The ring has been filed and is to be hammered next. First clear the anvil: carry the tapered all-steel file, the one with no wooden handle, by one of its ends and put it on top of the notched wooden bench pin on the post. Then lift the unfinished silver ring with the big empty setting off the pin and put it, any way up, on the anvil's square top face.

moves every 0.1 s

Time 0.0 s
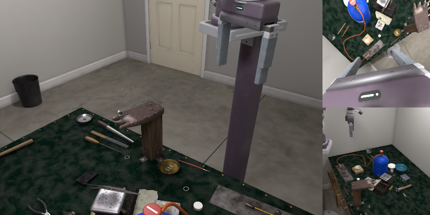C531 R544561390500600500450500587110e550444428

hold
R497502500
R492506500500501500500
R484512499500504500500
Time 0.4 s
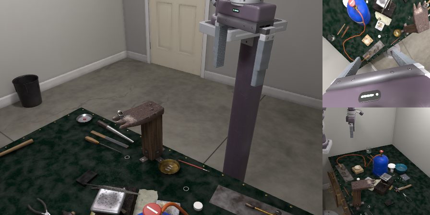C531 R541563390500600500451500587110e549445427

R475520498500506500488
R466526497500509500500
R460530497500511500489
R457533497500513501500
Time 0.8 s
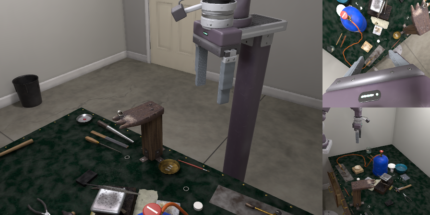C531 R529573389501600501462500593087e541452418

R457533497499514501489
R457534497499515501500
R458535497500515501489
R459536497500516501500
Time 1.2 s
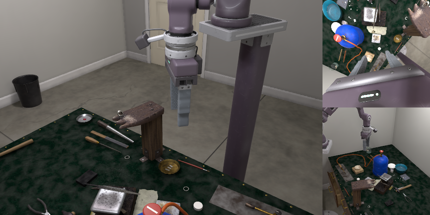C531 R509589387501600501486499599065e528465410

R460538497499516501488
R462539497499515501500
R464540497499515501489
R466542497500514501500
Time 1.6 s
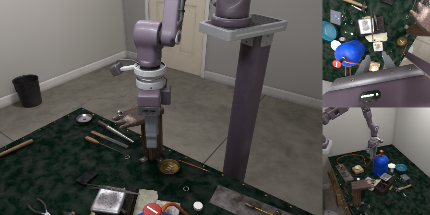C531 R493607386501600500508499600042e515482405

R469545497500513501489
R473546497499511501500
R478545497499508501500
R483543498499505501500
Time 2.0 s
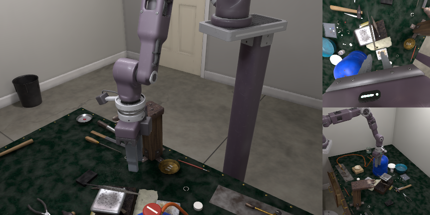C531 R482626386501600501522499597031e507502403

R488542499
R494535498
R497525498
R499515499
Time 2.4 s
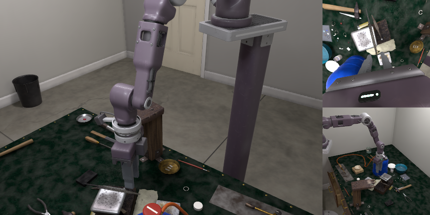C531 R479639385500600500523500597031e504517403

R500509500
hold
R500502500
hold
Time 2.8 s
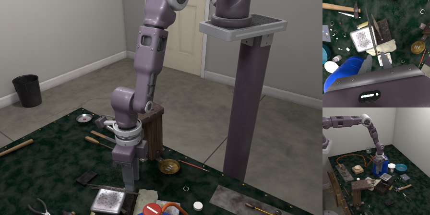C531 R479641385500600500523500597031e504520403

hold
R500501500
R500505500
R500510500
R500517500
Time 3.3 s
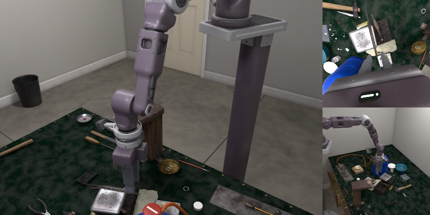C531 R479644385500600500523500597031e504522403

R500521500
R500519500
R500513500
R500507500
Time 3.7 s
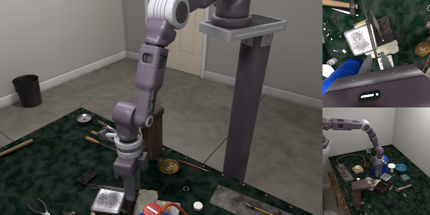C531 R479651385500600500523500597031e505530404

hold
hold
R500500500500500500469
hold
hold
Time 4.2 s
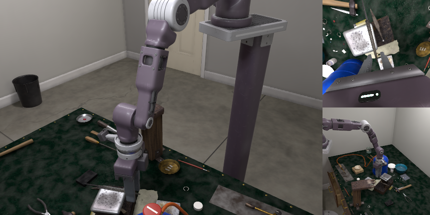C531 R479652385500600500523500597021e505531404

hold
hold
hold
R500499500
R500496500
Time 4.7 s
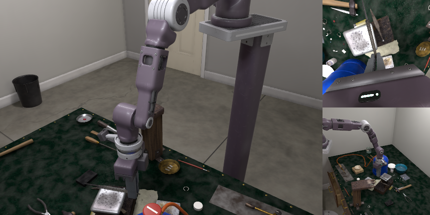C531 R479652385500600500523500597007e505531404

R500492500
R500487500
R500483500
R500484500e496483501
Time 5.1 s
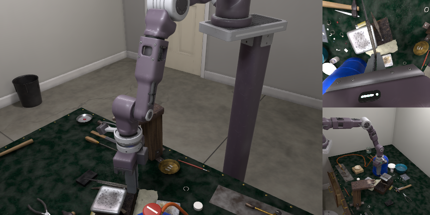C531 R479647385500600500523500597007e505525403

R500489500
R500495500
hold
hold
R501495503
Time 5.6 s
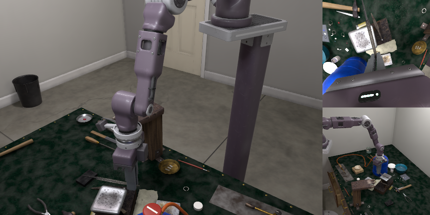C531 R479644385500600500523500597007e504522404

R502489509500501500500
R504480517500504500500
R505472524500507500500
R507465531501511500500
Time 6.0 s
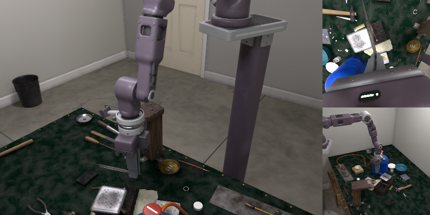C531 R481636392499600499529501596007e503511404

R509462536501514499500
R509463541501516499500
R510467544501517499500
R511474546501516499500
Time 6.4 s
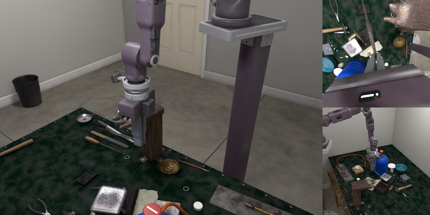C531 R485620409499600499549501587007e501493410

R511482547501515499500
R511490549501513499500
R511498547501510500500
R510505539501506500500
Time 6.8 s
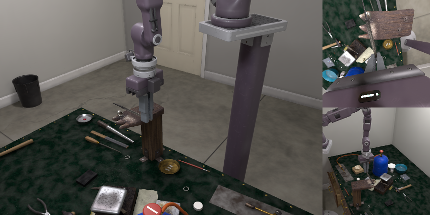C531 R489615429500600499565501576007e495487420

R508511530
R505517519
R502520510
R501516504
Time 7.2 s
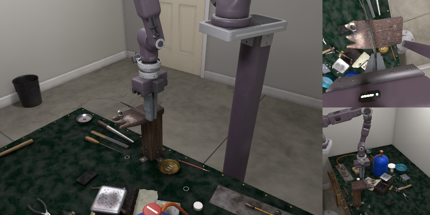C531 R491622438500600500566500575007e489494424

R500510502500500500517
R500505500
hold
hold
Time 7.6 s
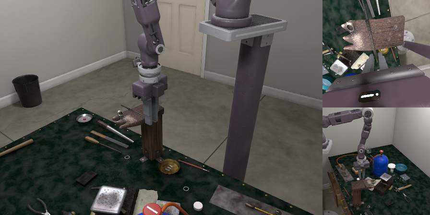C531 R491625438500600500566500575024e488497423

hold
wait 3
R500495500
R499488500
R498481501500501500500
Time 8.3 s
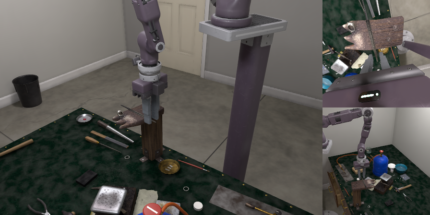C531 R491622438500600500566500575024e489495424

R495476502500502500504
R488480504500504500500
R478487507500505500509
R468494511500507500500
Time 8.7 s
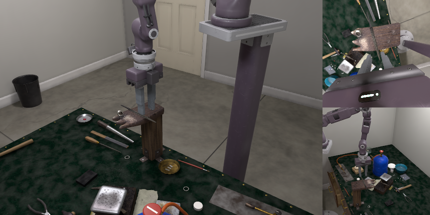C531 R486614440500600500570500571033e489486429

R460499513500509500503
R460501513500509500500
R465501512500507500500
R474501509
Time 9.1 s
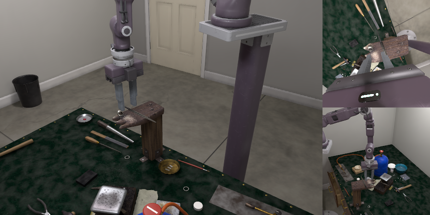C531 R470614445501600500578500562036e484487439

R483501506501501501500
R490500503
R494500501
R497500501
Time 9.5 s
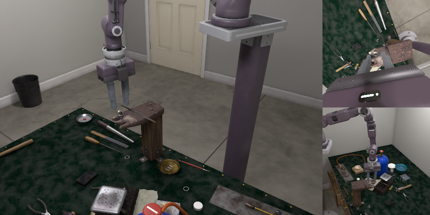C531 R465614447500600500579500562036e482488441

hold
R499500500
hold
hold
R500504500
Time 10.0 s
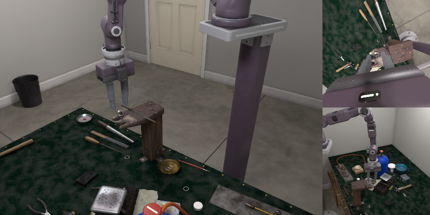C531 R464614447500600501579500562036e482488441

R500510500
R500515500
R501517500
R500514500
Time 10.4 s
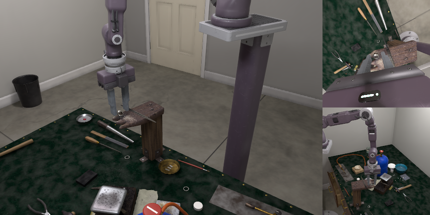C531 R464620447500600501579500562036e481493440

R500509500
R500504500
R500501500
hold
R500500500500500500464
hold
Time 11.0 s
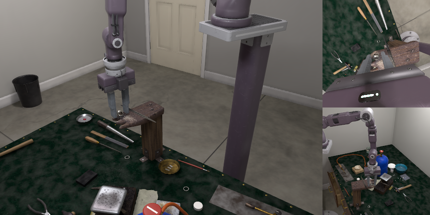C531 R464622447500600501579500562036e480495440

hold
hold
hold
hold
hold
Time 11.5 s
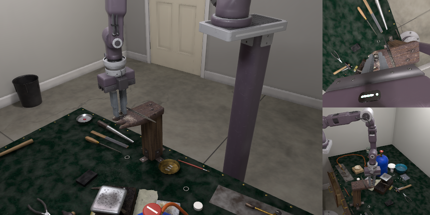C531 R464622447500600501579500562018e480495440

R500497500
R500492500
R500486500
R500483500
